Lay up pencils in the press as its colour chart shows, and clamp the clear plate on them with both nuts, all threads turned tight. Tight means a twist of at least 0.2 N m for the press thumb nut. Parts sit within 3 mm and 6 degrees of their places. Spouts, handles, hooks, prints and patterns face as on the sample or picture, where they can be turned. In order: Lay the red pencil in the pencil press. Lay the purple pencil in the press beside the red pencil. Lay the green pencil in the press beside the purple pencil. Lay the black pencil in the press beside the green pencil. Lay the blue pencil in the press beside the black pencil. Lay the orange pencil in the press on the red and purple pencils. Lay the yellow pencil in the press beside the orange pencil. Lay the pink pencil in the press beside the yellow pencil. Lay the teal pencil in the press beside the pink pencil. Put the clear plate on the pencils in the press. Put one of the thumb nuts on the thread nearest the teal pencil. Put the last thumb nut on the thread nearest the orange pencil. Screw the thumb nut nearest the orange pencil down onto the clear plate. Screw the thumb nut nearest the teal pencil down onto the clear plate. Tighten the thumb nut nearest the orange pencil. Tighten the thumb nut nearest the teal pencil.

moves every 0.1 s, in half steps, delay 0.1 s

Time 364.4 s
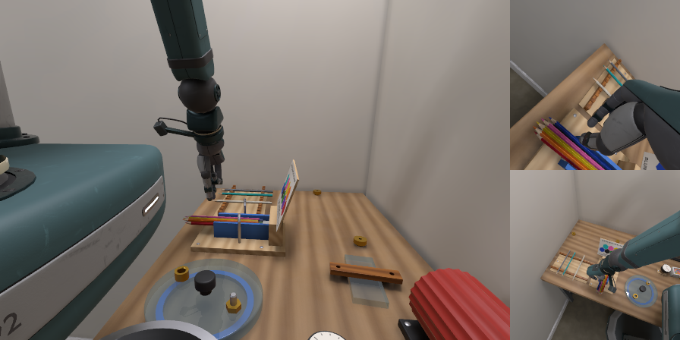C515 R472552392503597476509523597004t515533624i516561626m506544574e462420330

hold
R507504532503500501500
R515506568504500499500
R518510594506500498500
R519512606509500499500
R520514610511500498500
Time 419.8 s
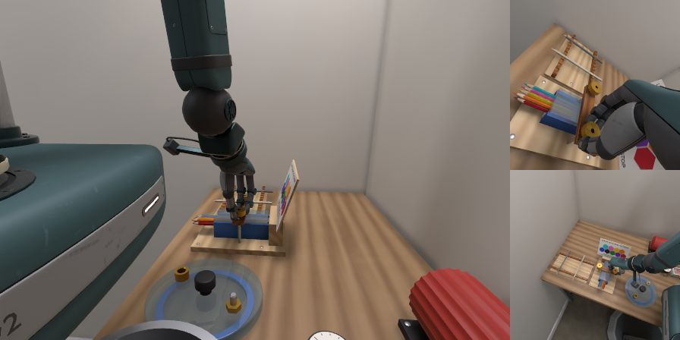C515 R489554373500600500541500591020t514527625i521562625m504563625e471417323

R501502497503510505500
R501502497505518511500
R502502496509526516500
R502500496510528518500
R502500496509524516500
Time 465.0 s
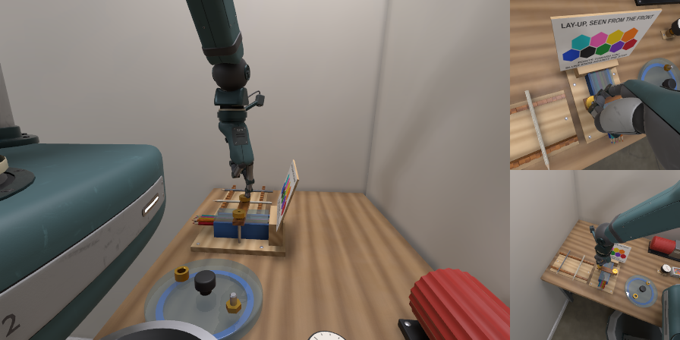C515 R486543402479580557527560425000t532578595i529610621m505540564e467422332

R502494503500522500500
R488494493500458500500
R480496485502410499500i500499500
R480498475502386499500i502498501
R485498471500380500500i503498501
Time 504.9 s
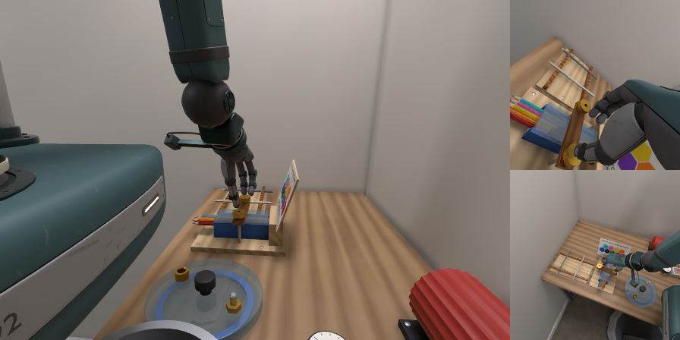C515 R490548379511599506528491595044t515517624i521576625m504576625e469415321

R493502476489474481500
R493504476492476481500
R495510482494482487500
R498518489495490493500
R501528497
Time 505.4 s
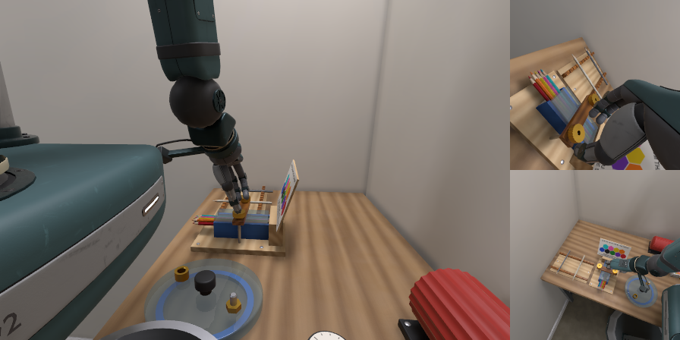C515 R489549373527596503505496600044t515517624i521576625m504576625e468414320

R502532499
R500520500500500500500
hold
R499500498
hold
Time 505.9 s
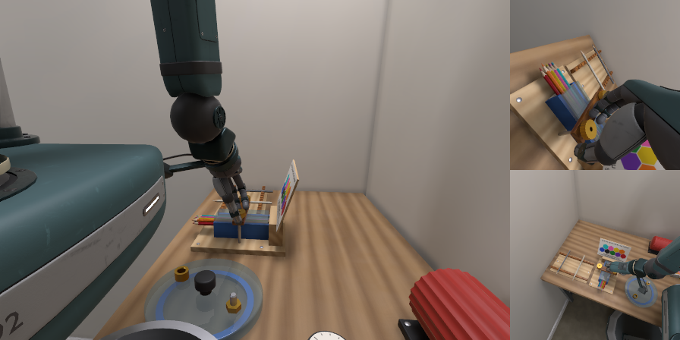C515 R489555373528596502504497600044t515517624i521576625m504576625e470418325

Rt500505500i500495500m500495500
hold
R500500500i500495500m500495500
Rt500504500i500495500m500495500
Ri500495500m500495500
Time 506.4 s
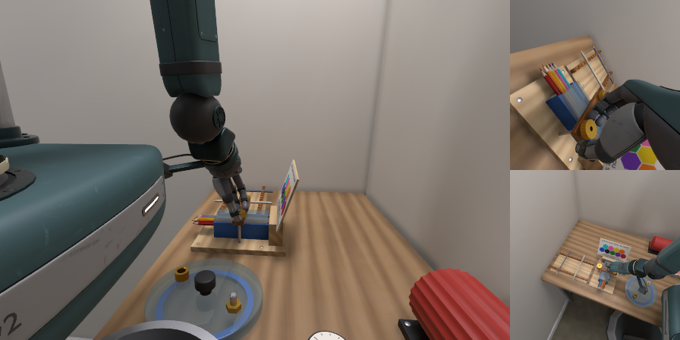C515 R489555373528596502504497600035t515521624i521572625m504571625e470418325

Rt500504500i500495500m500495500
Rt500504500i500495500m500495500
Rt500504500i500495500m500495500
Rt500504500i500499500m500495500
Rt500504500m500498500
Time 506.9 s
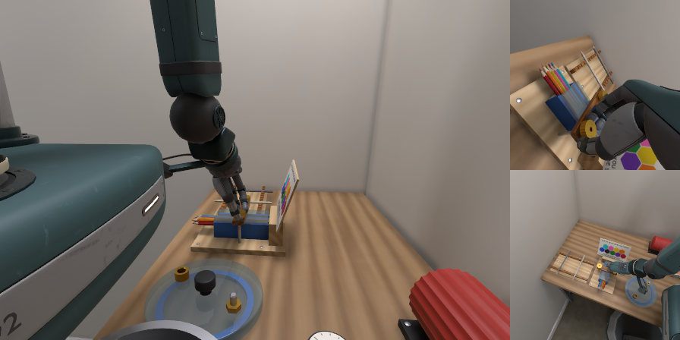C515 R489555373528596502504497600023t515527624i521566626m504564625e470418325

Rt500505499i500494499
Rt501515495i500487496m500495497
Rt503525491i499480493m501491496
Rt503528489i499479492m501490495
Ri499479492m501490496
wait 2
R502500499502510506500
R502500499503520515500
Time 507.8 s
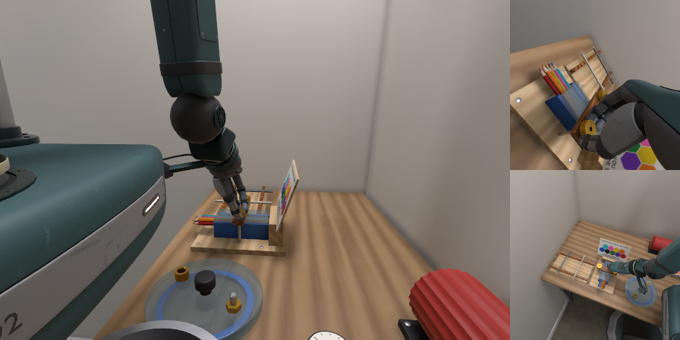C515 R489555373528596502504496600018t515530624i521564625m504562625e470418325

R504500499504526519500
R504500499505528521500
R504500499505528521500
R506500498505528521500t507527489
R505500497505526518500
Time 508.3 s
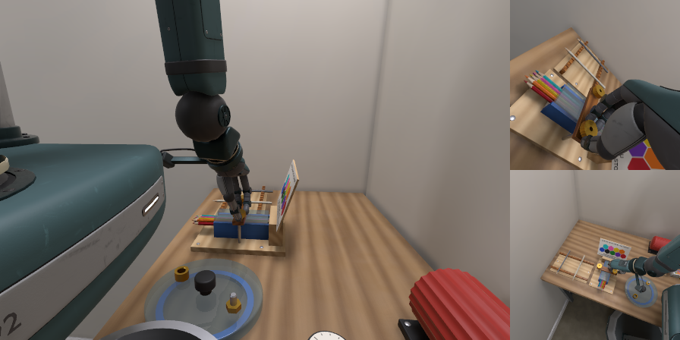C515 R489555373512599502526495596017t511530624i522563625m505562625e471418324

R503500498503520515500
R503500498501512509500t511527489m500490496
hold
hold
Rt513527489
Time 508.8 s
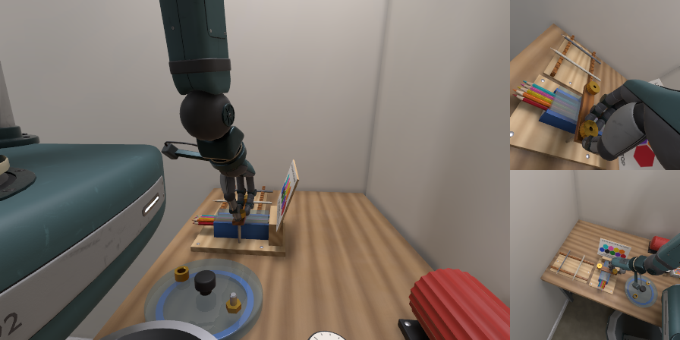C515 R489555373502600503541497591016t510531623i522563625m504562625e472418324

hold
hold
R503500498
Rt514528489
hold
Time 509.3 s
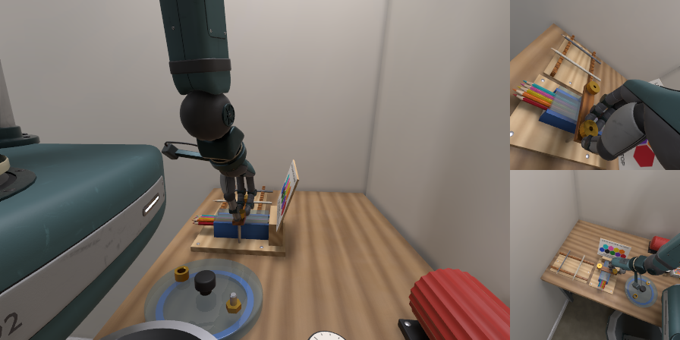C515 R490555373502600503540497591016t511531623i522563625m504561625e472418324

hold
R502500496503508505500
R502500496506516508500
R504500495506520513500
R504500495507522514500
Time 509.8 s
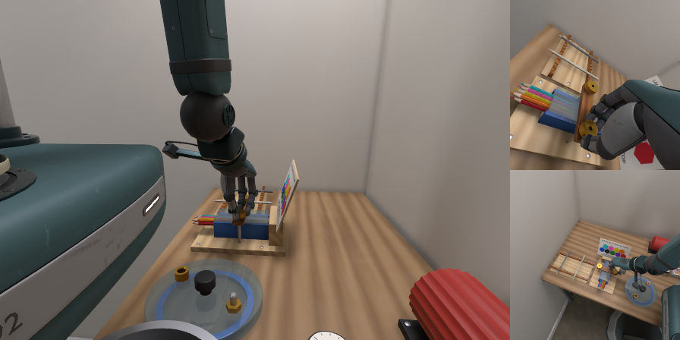C515 R490555373499600505545496589017t513530624i522563625m504561625e472418324

R504500495508520512500t514528489i498479492m500492497
R504500495506514508500
R503500498503510505500
hold
Rt506527489
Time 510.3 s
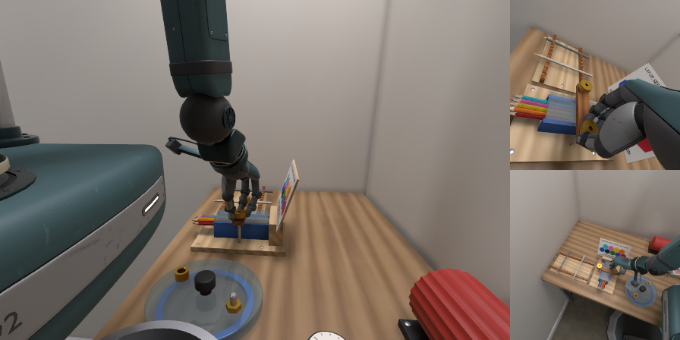C515 R490555373491599510557496582016t520530624i524563625m503561625e473418324

R503500498
hold
R502500496503508505500t505527489
R504500495507516510500
R504502495511520512500
R505502494511522512500
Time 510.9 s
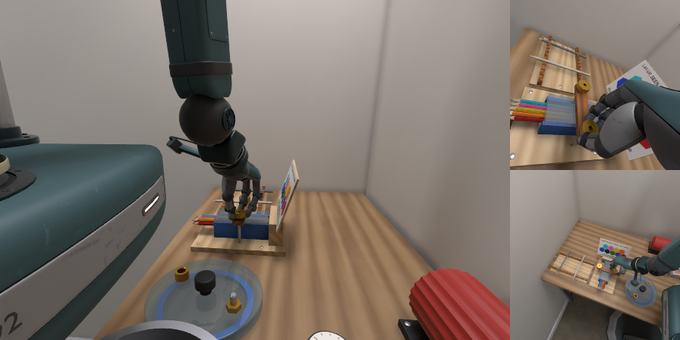C515 R490555372489598514561496579017t519530624i524563625m503561625e473418324

R505500494508518512500t505527489i496479491m501490496
R504500495507514510500
R504500495506510505500
hold
hold
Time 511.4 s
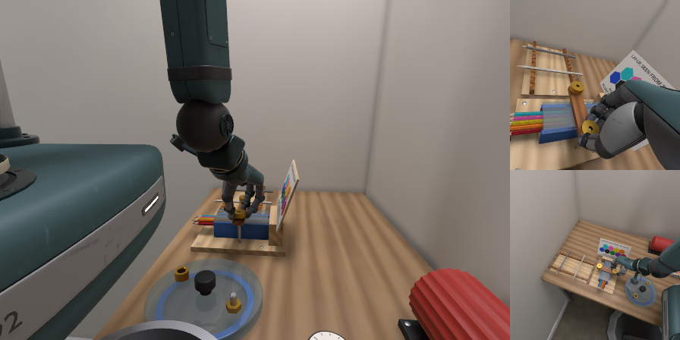C515 R490555372483596523571496570017t517530624i521564626m503562625e474419325

Rt504521493i499484494m501492497
Rt502507498i499494498m500497499
Rt500499500i500501500m500501500
Rt500497500i499503500m500503500
Rt500495500i500504500m500505500
R502500499t499489500i499510499m500512500
Rt498491500m500510500
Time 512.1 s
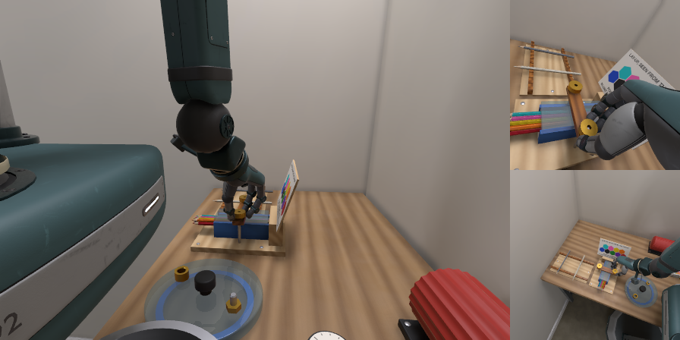C515 R490555372483596523572496569024t517527624i521568626m503565625e475419325

Rt498495500i500505499
hold
Ri500499500m501500500
hold
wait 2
R500494500497494495500
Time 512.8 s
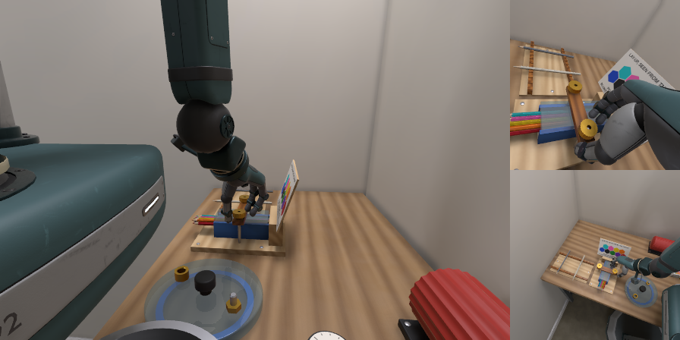C515 R490555372483596523572496569041t515519624i521575625m504575625e475419325

R498488501493488493500
R497490502489480488500
R498494504488472482500
R498498504486468480500
R498498504486468480500
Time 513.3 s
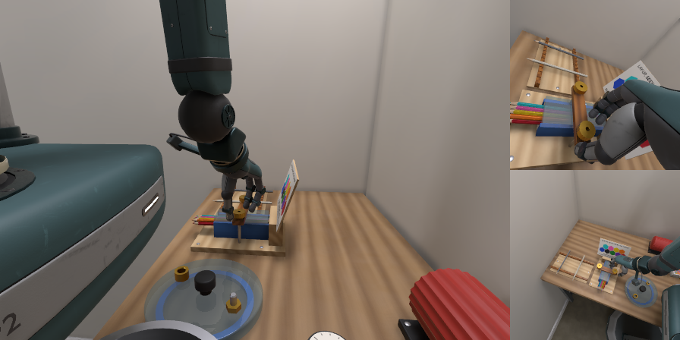C515 R490553372491599513559495581041t515519624i521575625m504575625e473417323

R497498502486468480500
R497500502488470479500
R497500502491470480500
R494500502493468478500
R493500500493468478500
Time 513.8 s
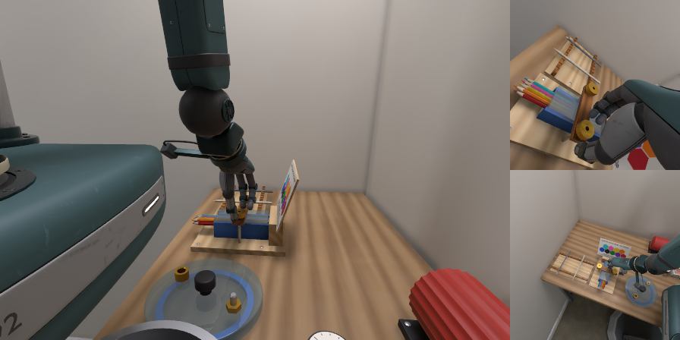C515 R490553372508600502533496594041t515519624i521575625m504575625e471416322

R494502499494468477500
R496506501496470476500
R496512501497472478500
R497510499498482487500
hold
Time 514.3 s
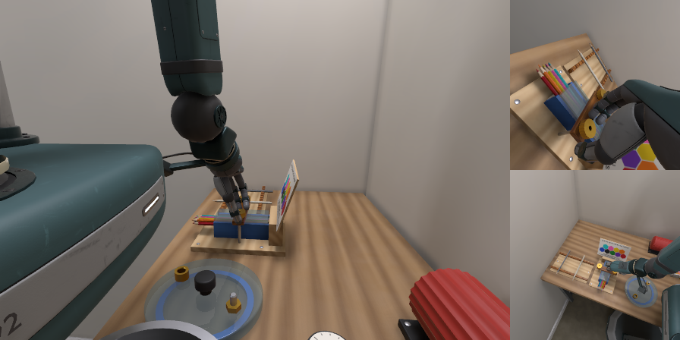C515 R490555372528596502505496600041t515519624i521575625m504575625e470418324

hold
R500500500500500500500
hold
Rt500505500i500496500m500496500
hold
Rm500496500
Rt500504500i500496500m500496500
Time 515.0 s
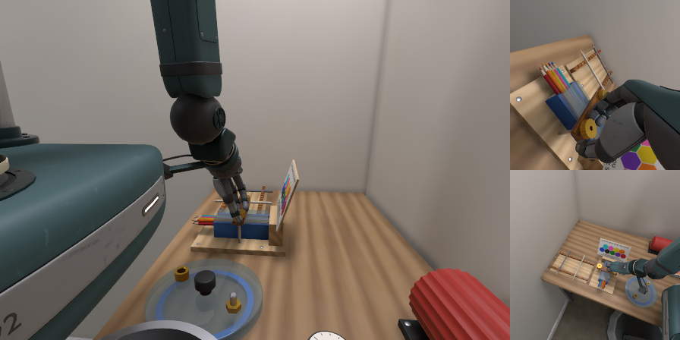C515 R490555373529596502504496600034t515523624i521572625m504571625e470418325

Rm500496500
Rt500504500i500496500m500496500
Rt500504500i500496500m500496500
Rt500504500m500496500
R499500498t500504500i500496500m500496500
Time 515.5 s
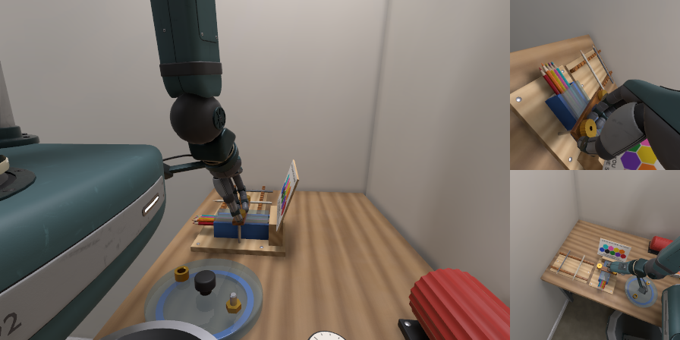C515 R490555373529596502504496600024t515527624i521567625m504565625e470418325

Rt500499500i500501500m500496500
Rt500501500i500499500m499500500
Rt501512497i500493498m500497499
Rt502522493i500486496m500494497
Rt502526490i500483494m501492496
hold
Rt502526490i499482494m500491496
Rt503527489i498481494m500490496
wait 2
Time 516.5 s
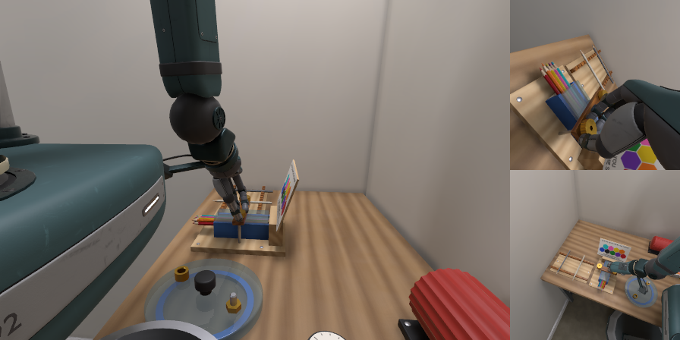C515 R489555372528596502504496600018t516531624i521566625m504562625e470418325

Rt502520493i500485496m501493498
Rt501519494i500487496m501494498
R501500502
Rt501522492i499485495m500492497
Rt501520493i499487496m500494497
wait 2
R501500502502510506500
R503500501503520515500
R506500501504526519500t502521493i500486496m501494498
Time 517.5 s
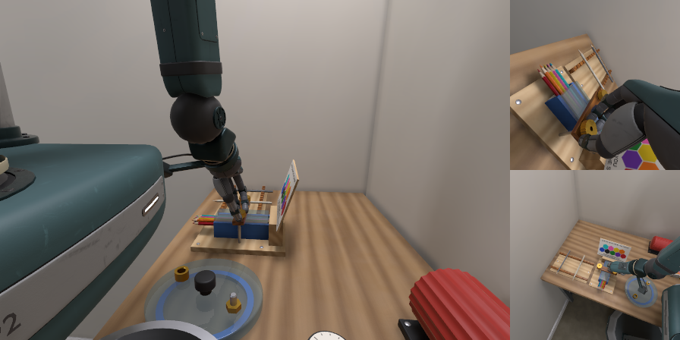C515 R489555373525597502508496600018t515530624i521565625m504562625e470418325

R506500501505528521500t503520494i500487496
R506500501505530521500t504523492i499486495m501493497
R506500498505528521500t505526491i498485495m500492497
R506500498505526518500t507529489i498483494m500491497
R504500499505520514500
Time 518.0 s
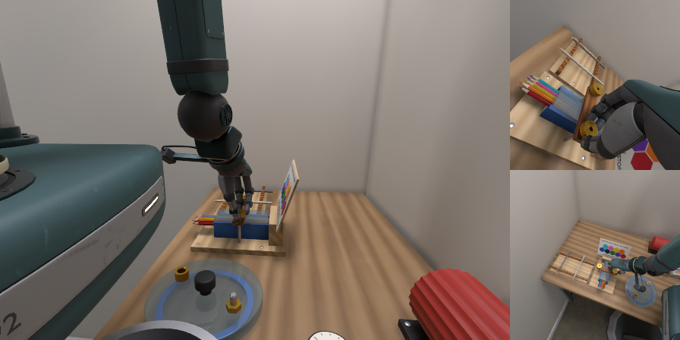C515 R489555373507600502534496594018t511530624i521564625m504562625e471418324

R503500498501512509500t509528489
R502500499
hold
hold
R502500499503506505500t510528489
